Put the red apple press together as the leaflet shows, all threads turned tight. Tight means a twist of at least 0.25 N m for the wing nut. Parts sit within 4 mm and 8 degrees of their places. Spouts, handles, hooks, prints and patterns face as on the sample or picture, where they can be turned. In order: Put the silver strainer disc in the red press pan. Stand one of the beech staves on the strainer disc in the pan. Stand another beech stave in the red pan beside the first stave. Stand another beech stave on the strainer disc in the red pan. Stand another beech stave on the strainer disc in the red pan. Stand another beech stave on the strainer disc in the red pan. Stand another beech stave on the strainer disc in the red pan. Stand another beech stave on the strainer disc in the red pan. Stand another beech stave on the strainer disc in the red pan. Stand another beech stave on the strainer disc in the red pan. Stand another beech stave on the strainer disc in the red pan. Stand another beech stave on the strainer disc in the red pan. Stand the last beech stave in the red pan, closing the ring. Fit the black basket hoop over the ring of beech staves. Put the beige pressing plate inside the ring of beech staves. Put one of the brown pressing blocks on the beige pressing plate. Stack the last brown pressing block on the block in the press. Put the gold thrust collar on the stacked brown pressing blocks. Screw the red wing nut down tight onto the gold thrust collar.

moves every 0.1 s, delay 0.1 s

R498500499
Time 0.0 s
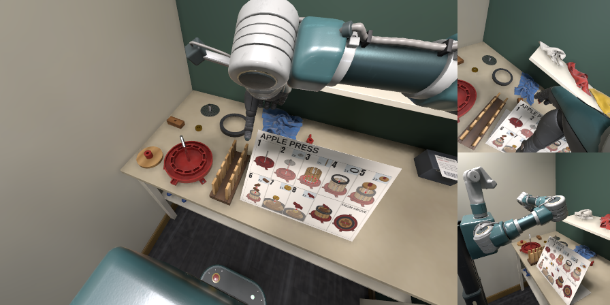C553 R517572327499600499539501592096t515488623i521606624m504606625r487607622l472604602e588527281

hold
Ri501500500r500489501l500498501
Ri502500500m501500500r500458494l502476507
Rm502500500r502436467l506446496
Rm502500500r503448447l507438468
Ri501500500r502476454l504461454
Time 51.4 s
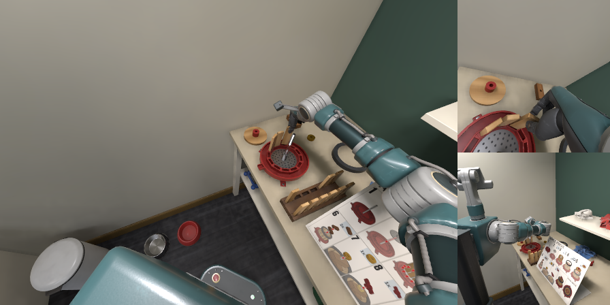C553 R565635381498600499519501598000t515535625i516554626m506545563r490543556l478542551e590578279

R499509499e498502500
R499509499e498501501
R499509499
R498508499
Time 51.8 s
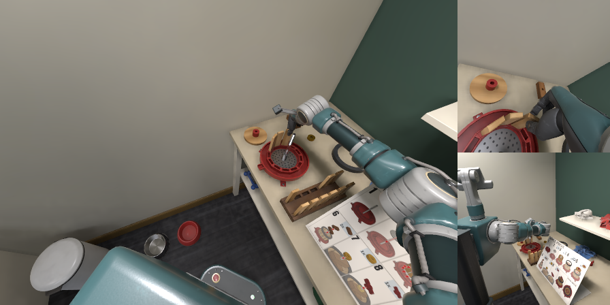C553 R565639381498600499519501598000t515535625i516554626m506545563r490543556l478542551e590579279

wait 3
Rt503512497i502489496
R499499499t501504499i501496499
Rt500499500i500501500
Rt500499500i500501500
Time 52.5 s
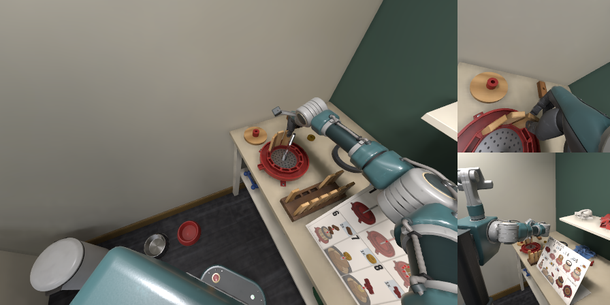C553 R565640381498600499519501598002t515533625i516556626m506545563r490543556l478542551e590580279

R499498500t500498500i500502500
R499495500t500498500i499502500
R498486499t500495499i499507499m500500502r500499501l500499501
R498478498t500490499i498512499m500501504r500499502l500500503
R500478497500498498500i499512500m500499506r500498506l500499503
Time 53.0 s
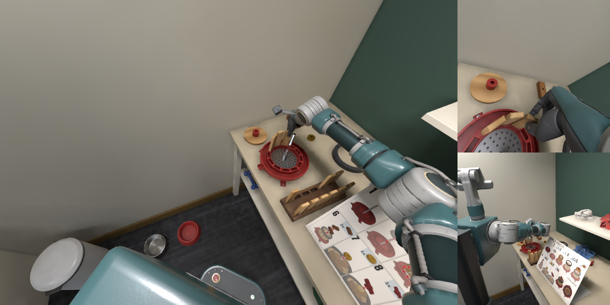C553 R565638381498600499519501598006t515531625i516558626m506545564r490543556l478541551e590579279

R504484494500497497500t501495500m500499504r500499504l501498506
R513490485499494494500i500503500m500497505r500497504
R522494475499491492500t500501500m500499504r500499505l500500503
R531498465499488490500m500499504l500500502e531493471
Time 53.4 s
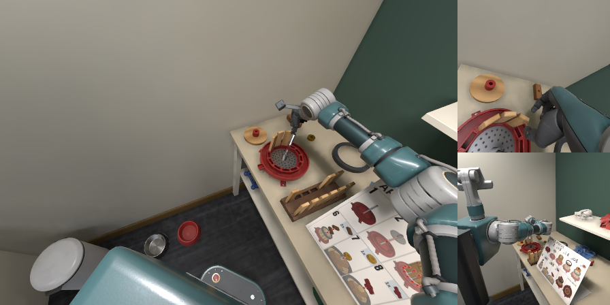C553 R569631377504600499513501599018t515523624i515569626m507543570r490540562l478539557e597575274

R535500459500486488500e534492464
R536500456500485487500m500501502r500500502
R533503454500485487500r500500501l501500501
R528507451501485487500
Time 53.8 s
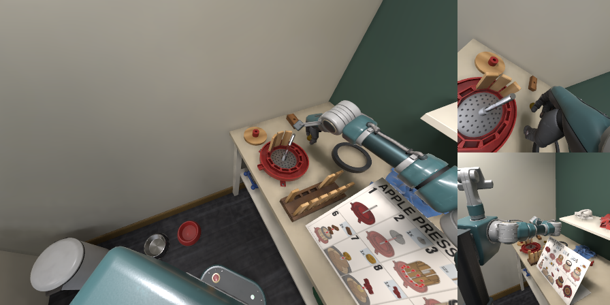C553 R584631361521598502493500600018t515524624i515570626m507543574r490540566l478539559e611572258

R523511449502485487500
R517513448503485488500
R511515449503486489500
R505513458502489491500
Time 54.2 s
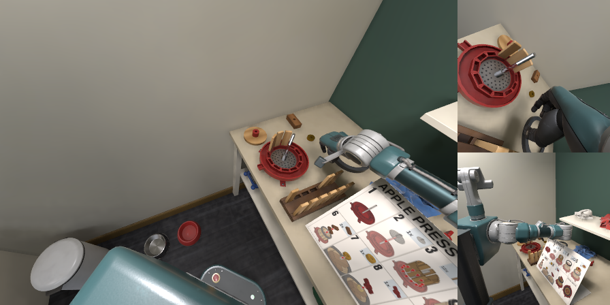C553 R594635340537592512472499596018t515524624i515570626m507544574r490540566l479539559e619572236

R502510470501492493500
R499506485501496497500
hold
R499500500500500500500
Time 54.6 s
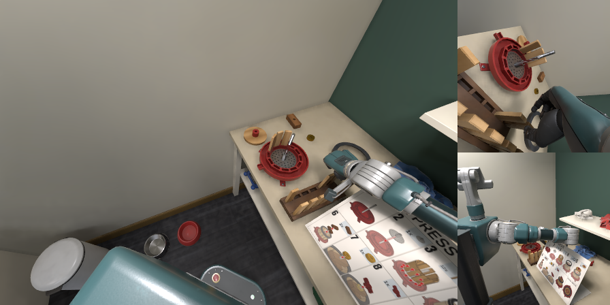C553 R595639330542589518462499593018t515524624i515570626m507544574r490540566l479539559e621573229

hold
Rt500502501i500497500
R498505499t500504501i500494500e500499502
R498512500t500504500
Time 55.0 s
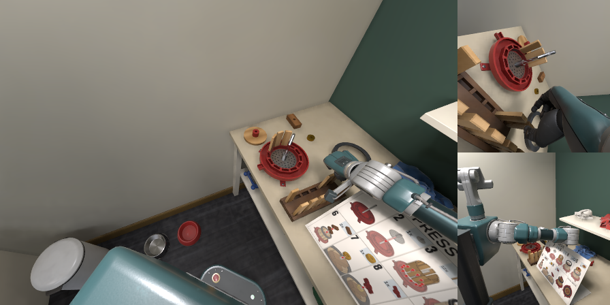C553 R595639330543589518462500593018t515524624i515569626m507544574r490540566l479539559e621573229

R499515500t500506500i500494500
R499515500t500506500i501494500
R499511499i501494500
R498508499t500505500i501494500
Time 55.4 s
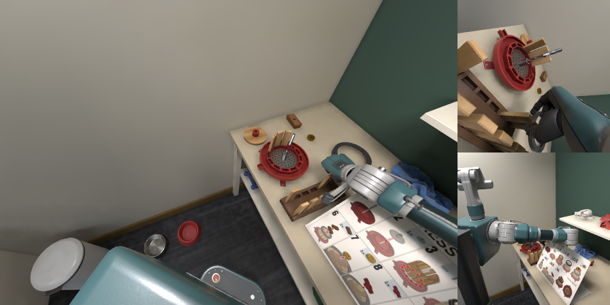C553 R595645330542589518462500593006t515531625i516561626m507544574r490540566l479539559e620575230

Rt500506500i500494500
Rt500506500i500494500
R499499500t500502499i500497499
Rt501507498i502492497m500500499r500500499l500500499
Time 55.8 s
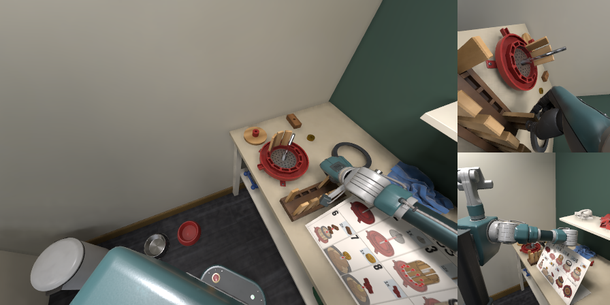C553 R595647330542589518462500593001t515535625i516557627m507544574r490540566l479539559e620575230

Rt501512495i502487494m500500497r500500497l500500497
R499498499t502516494i503485494
R499490499i502486495m500500497r500500497
R498482500m500500497r500500497l501501498
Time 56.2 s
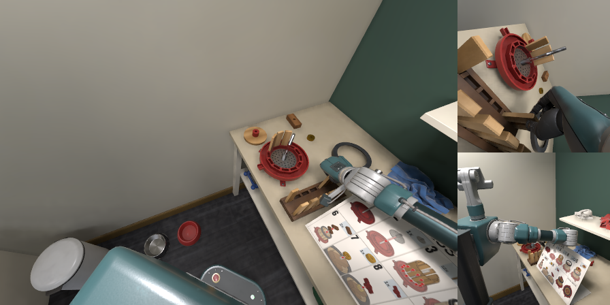C553 R595646330542589518462500593000t515535624i517555625m507544572r490540563l479539557e620575230

R495480502500498500500i502485494m500500497l501501498
R490483504499494500500m500500497r500500497l501501498
R483482509500489500500m500500497r500500497l500500498
R476480514500486500500
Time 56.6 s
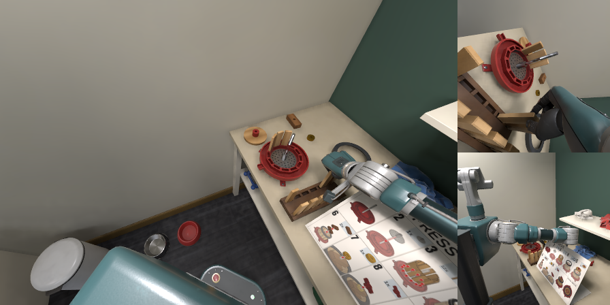C553 R594640331542589519459500591000t515536624i516555626m507544569r490540561l479540555e621572231

R471479518500483500500m500500497r500501497l500500498
R468480519500481500500e498485521
R467483520501480500500m500500497l500501498
R466485521501480501500
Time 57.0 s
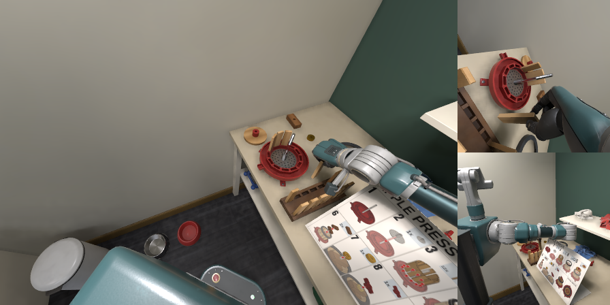C553 R581631339535589530436500577000t515536624i516555626m507544565r490541557l479540552e620566240

R465490522500480501500m500501498r500501499
R465494522500480501500
R464499522501480500500
R463502522501481500500r499502499
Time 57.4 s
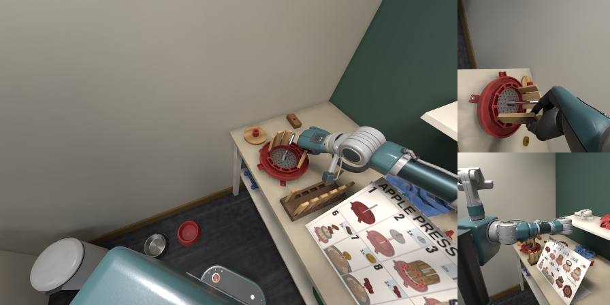C553 R569627348526589538419498559000t515536624i516555626m507545563r490541556l478541551e617563248

R463504523500480500500
R464506523500480501500e479508533
R465507522501481501500
R468508520501482501500
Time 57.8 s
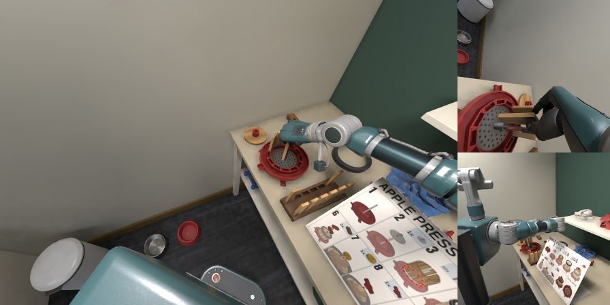C553 R553630359512589544405497532000t515536624i516555626m507545563r490543556l478541551e608566265

R474507515500485500500
R481505511500489500500
R489502505
hold
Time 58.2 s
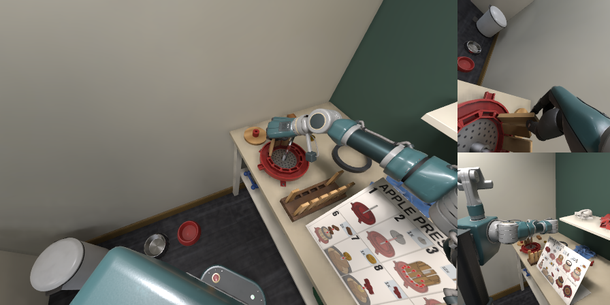C553 R543632365503589546401497513000t515536624i516555626m507545563r490543556l478541551e601572271

R499499499501500500500
hold
hold
R501501499500501501500
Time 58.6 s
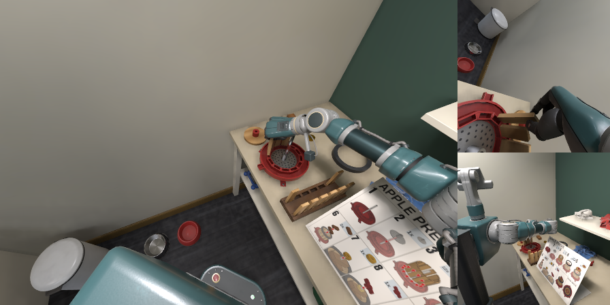C553 R543632365503588547401496513000t515536624i516555626m507545563r490543556l478541551e601572271

R504502499500501502500
R505503498501501502500
R503503498501500502500
R501503499
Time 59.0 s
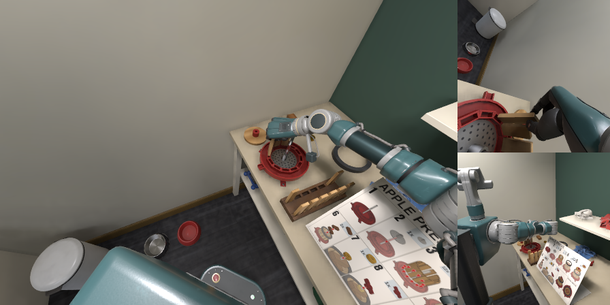C553 R545633365501588547401494514000t515536624i516555626m507545563r490543556l478541551e602574269

R500504500
R498506500
R498508499
R498509499
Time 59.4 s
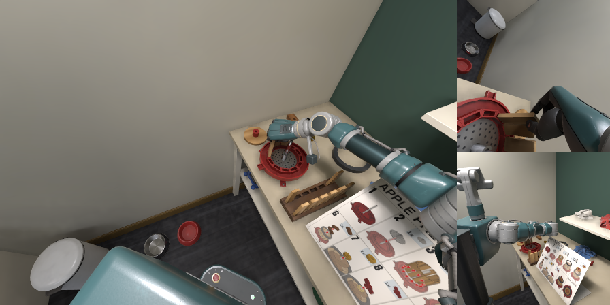C553 R545636365500588547401493514000t515536624i516555626m507545563r490543556l478541551e602576269

R499510499
R499510499
R499508499
hold
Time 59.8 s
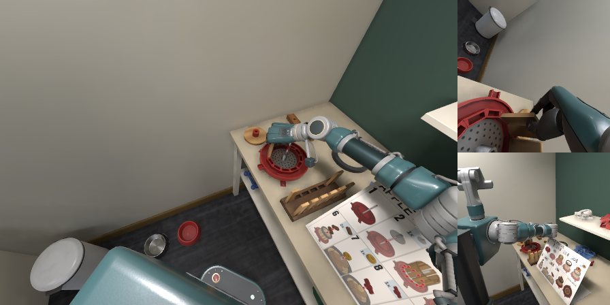C553 R545640365500588547401493514000t515536624i516555626m507545563r490543556l478541551e601579269

R498501499
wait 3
Rt501511497i502488496
R499499500t501504499i501496499
Rt500499500i500501500
Rt500499500i500501500
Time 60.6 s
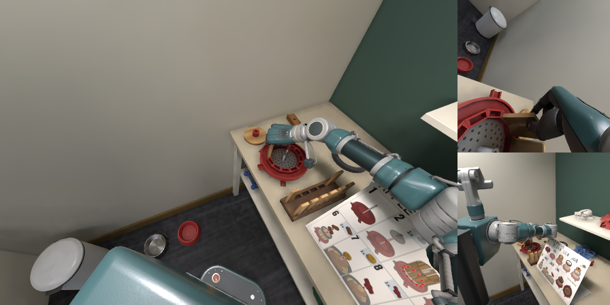C553 R545640365501588547401493514000t515535624i516556626m507545563r490543556l478541551e601579269

R498498499t500498500i500502500
R498495499t500498500i499502500e501495501
R499487499500501500500t500494500i499507499m500500502r500499501l500499501
R499479498t500489500i499512499m500501504r500499502l501498503
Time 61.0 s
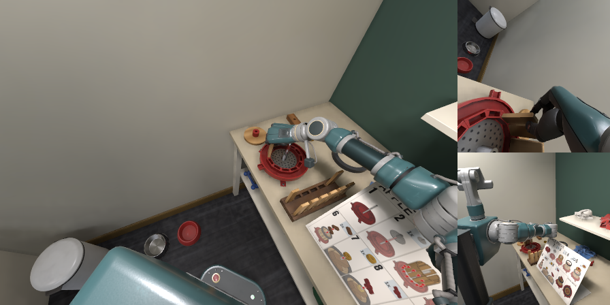C553 R545638365501588547401493514005t515532624i516559626m507545563r490543556l478541551e601577269

R500481493498504500500t500492500m500499505r500498506l501498505
R502487487496507500500m499498507r500499504l500499503
R504492479494512501500r500497504l500500502
R505493474493515501500m500501503r500498503l500500502
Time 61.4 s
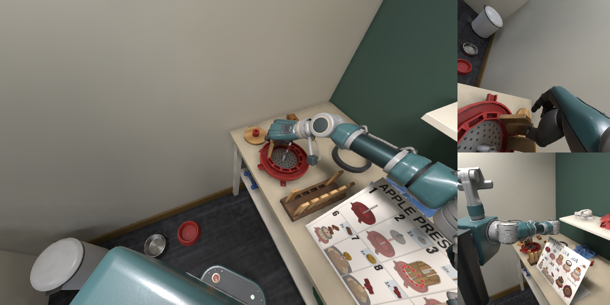C553 R546632360504590543403493524018t514524624i515570625m506543571r490540561l478539555e606570266

R506494470492518502500m500500502r500499503e516474485
R507496469491519502500m500500502
R507497468491519503500m500499503r500500502l501500502
R507498468491519504500m500500502r500500502
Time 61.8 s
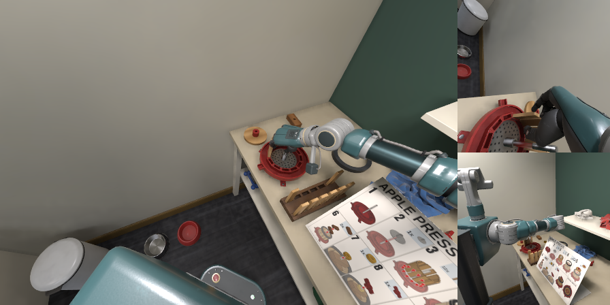C553 R550631347511595530413495548018t514524624i515570625m506543573r490539564l478539557e612561260

R508498468492519504500
R508500469492519504500r500501501l500500501
R507503469492519505500l500500501
R507505469492519506500
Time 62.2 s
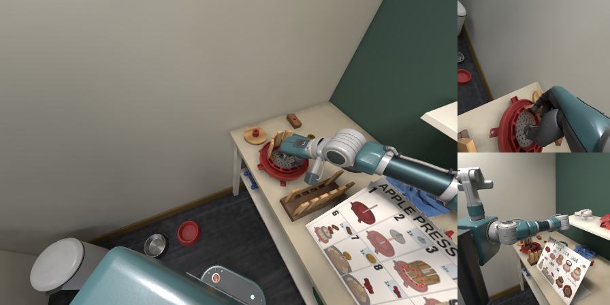C553 R553631336511598518426497567018t514524624i515570625m506543574r490540566l479539559e616560253

R508508470493518506500
R508510471493518506500
R507512472494518506500
R507512474494517506500
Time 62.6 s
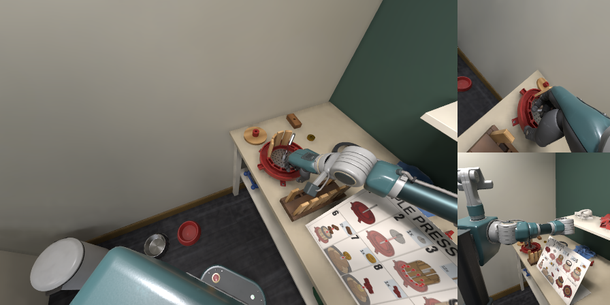C553 R557634323506600505446499584018t514524624i515570625m506543574r490540566l479539560e619563243

R505510478496513505500
R504508484497510504500
hold
R500501498
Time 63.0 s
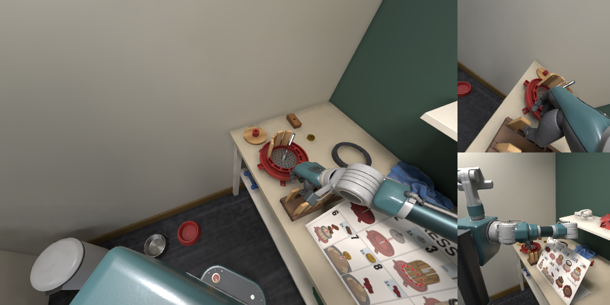C553 R559638315499600499462500593018t514524624i515570625m506543574r490540566l479539560e621566234

hold
R498500499
R498501499t501503500i500499500
R498506499t501505500i500496500
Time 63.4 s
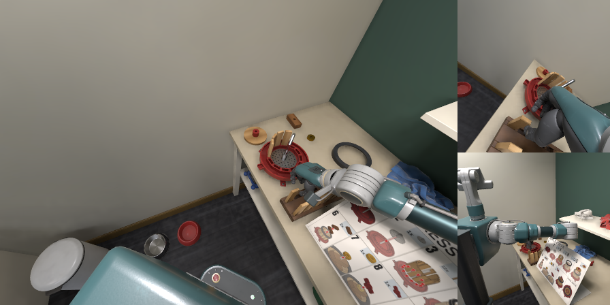C553 R559638315499600499462500593018t515524624i515570625m506543574r490540566l479539560e621566234

R498512499e499503502
R498516499t500504500i500496500e499504502
R499515499t500504500i500496500
R499512499i500496500
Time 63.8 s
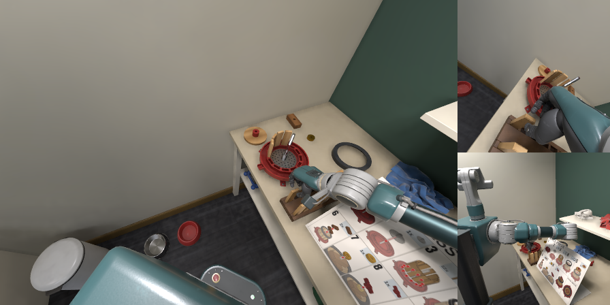C553 R559644315499600499462500593010t515530624i515566625m506543574r490540566l479539560e621569235

R499508499t500504500i500496500
Rt500504500i500496500
Ri500496500
R498500500t499504500i500496500
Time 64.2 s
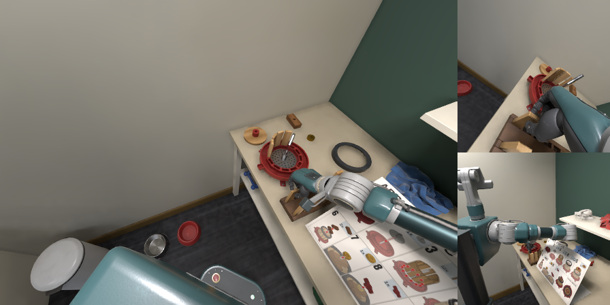C553 R559646315499600499462500593003t515534624i515561625m506544574r490540566l479539560e621570235

Rt500504500i501496500
Rt500504500i501496500
R499498499t500501500i500499500
R499490499t501506498i501494498m500500499r500500499l500500499
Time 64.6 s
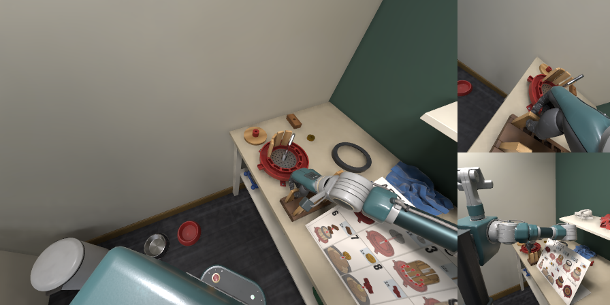C553 R559646315499600499462500593000t515536625i516559626m506544574r490540566l479539560e621570235

R499482500t501511496i501489496m500500497r500500497l501500497
R500480505500503500500t501514495i502486495
R501484510500506500500i502487495m500500497r500500497
R504485520500510500500t501514495i502486495m500500497r500500497l501500498
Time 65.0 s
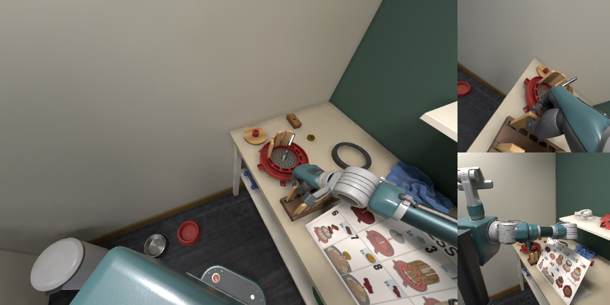C553 R559640316499600499465500594000t515538624i516558625m506544572r490540563l479539557e621568235

R507483529501514500500m500500497l501500498
R509482536501517500500m500500497r500500497l500500498
R512483538501519500500m500500497r500500497l500500498e493496524
R515486539501519500500
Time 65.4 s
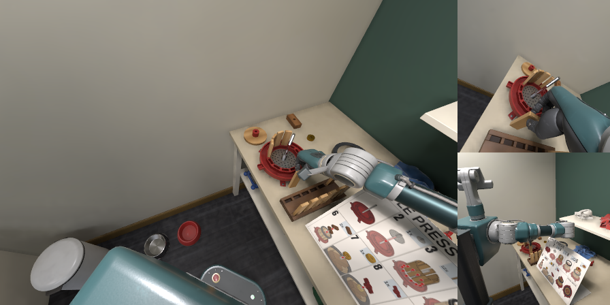C553 R563633331498600500488500599000t515538624i516557625m507544568r490540560l479539554e619567243

R518489539501520499500m500500497r500501497l500501498
R520493538501520499500
R521496538501520500500
R518499539501519500500t502513495m500501498r500501499l500501499e485502528
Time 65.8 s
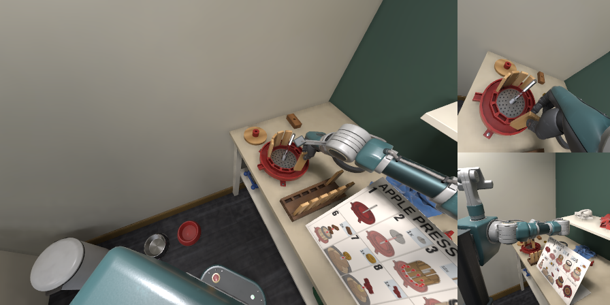C553 R572630347499600501516499599000t515538624i516557625m507544565r490540557l479540552e614567253

R514501540501519499500e481503532
R507501541501519499500e476505536
R502502541501520499500m500500499r499501499l500501499e471506539
R497503541501519499500e467506539
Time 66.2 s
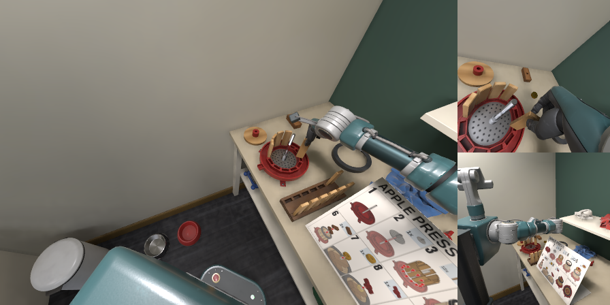C553 R576631364499600501542499591000t515538624i516557625m507545563r490541557l478541551e605569267

R495503540501518499500e463505539
R493503532501514499500r500502499
R493502522501510499500
R496501510
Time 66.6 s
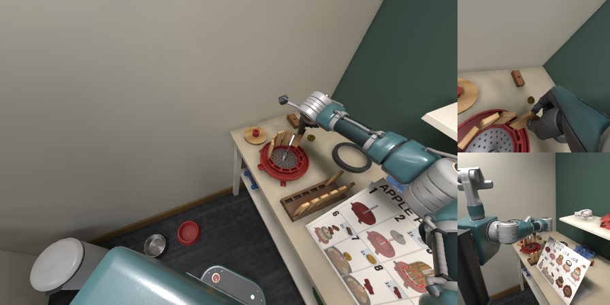C553 R575633377500600502560498580000t515538624i516557625m507545563r490543556l478542551e593570280

R498499503500502499500
hold
hold
R497501497501501499500
